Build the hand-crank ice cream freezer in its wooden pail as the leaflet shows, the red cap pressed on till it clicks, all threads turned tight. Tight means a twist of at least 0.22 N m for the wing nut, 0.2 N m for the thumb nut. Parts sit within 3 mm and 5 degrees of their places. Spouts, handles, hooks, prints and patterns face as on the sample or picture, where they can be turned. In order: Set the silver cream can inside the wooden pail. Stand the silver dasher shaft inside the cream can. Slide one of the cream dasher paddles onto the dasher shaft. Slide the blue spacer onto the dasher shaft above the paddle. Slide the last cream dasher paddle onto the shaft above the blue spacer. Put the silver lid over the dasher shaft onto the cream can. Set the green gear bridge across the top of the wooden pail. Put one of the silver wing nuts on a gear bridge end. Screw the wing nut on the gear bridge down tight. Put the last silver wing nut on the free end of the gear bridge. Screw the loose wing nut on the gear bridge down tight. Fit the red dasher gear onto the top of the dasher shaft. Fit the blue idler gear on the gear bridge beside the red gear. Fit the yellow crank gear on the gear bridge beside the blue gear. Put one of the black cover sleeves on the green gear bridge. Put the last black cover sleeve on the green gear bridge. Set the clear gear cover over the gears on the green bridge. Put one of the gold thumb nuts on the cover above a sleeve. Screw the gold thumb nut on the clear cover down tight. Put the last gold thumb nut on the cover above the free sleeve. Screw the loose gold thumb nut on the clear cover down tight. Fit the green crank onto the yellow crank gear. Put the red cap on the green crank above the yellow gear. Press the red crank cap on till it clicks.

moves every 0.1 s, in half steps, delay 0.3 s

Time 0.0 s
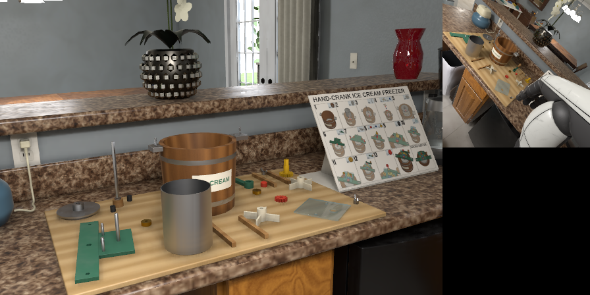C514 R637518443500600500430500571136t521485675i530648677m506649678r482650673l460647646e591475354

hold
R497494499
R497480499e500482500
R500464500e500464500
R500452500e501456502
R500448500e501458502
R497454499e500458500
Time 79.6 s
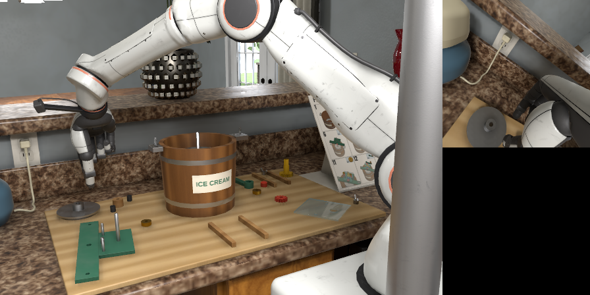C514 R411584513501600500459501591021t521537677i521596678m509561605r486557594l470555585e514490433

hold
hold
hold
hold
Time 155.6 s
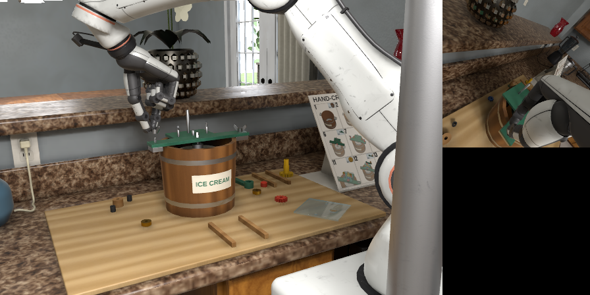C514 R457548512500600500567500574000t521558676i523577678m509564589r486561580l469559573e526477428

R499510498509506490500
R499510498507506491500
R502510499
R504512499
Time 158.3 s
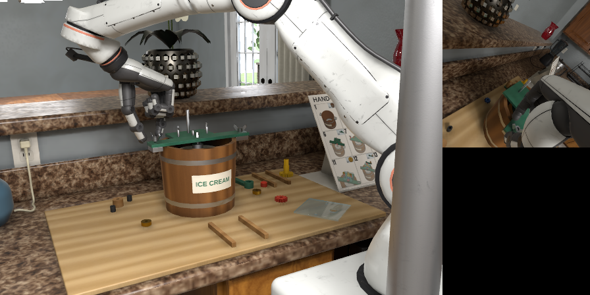C514 R456553512507600506570491571020t521538677i521596678m509563598r486558587l469557578e521481428

Rm500501502r500500503l501500503
Rr500500503
Rr500500503
Rm500500501
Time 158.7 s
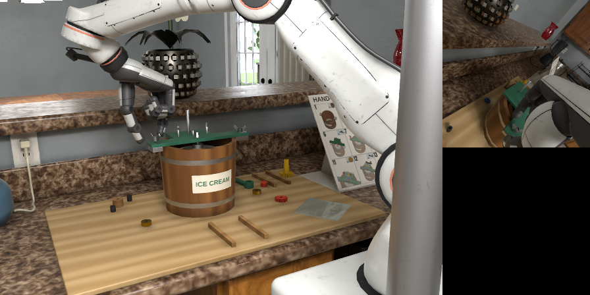C514 R457553512507600506570491571023t521536677i522598678m509561604r486558591l470555583e522481428

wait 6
R504496499
hold
hold
hold
R506496498500492500500
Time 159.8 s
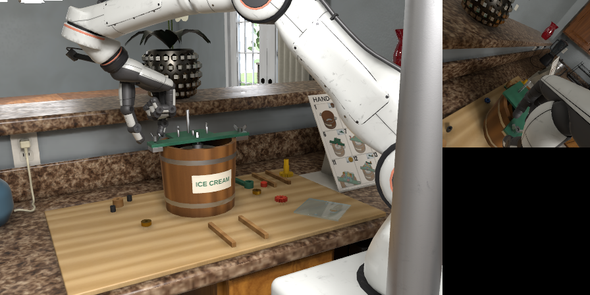C514 R457553512507600506570491571023t521535677i522598678m509561605r486558594l470555584e522480428

R509496495499484503500
R512496491499476503500
R514496492499470503500
R514496492497466503500
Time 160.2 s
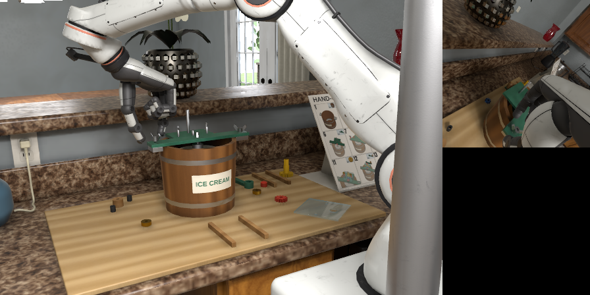C514 R457553512506600506566492575023t521535677i522598678m509561605r486558594l470555584e524478427

R514496492497466503500
R513496491497466503500
R513496489497466503500
R513496491497468503500
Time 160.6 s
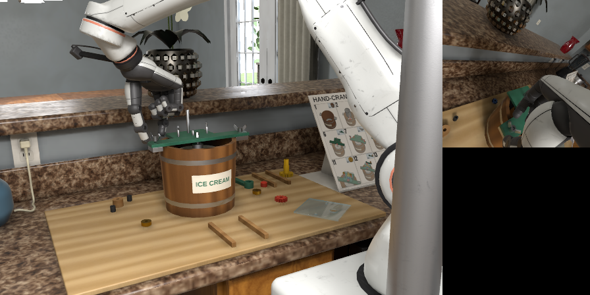C514 R460553510503600504542495590023t521535677i522598678m509561605r486558594l470555584e534470422

R514496492497468503500
R516496492496466501500
R514496492496466501500
R510496494499474503500
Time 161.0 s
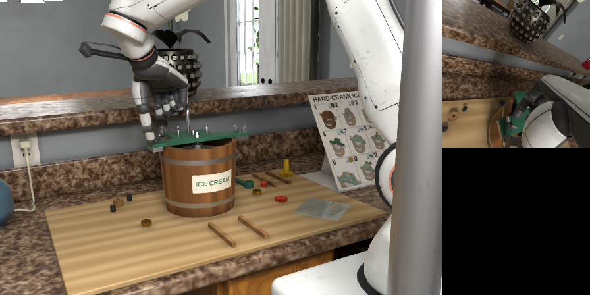C514 R462552508501600502518498598023t521535677i522598678m509561605r486558594l470555584e543465417

R510496494499482503500
R513498478498488501500
R515498466500492500500
R508498465500492500500
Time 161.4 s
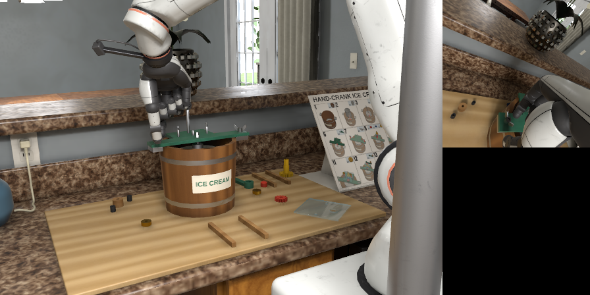C514 R463552507500600500501500600023t521535677i522598678m509561605r486558594l470555584e550462414

R502498478500492500500
R505498518498494501500
R509498557498494501500i500497499
R504500582500494500500i500498500
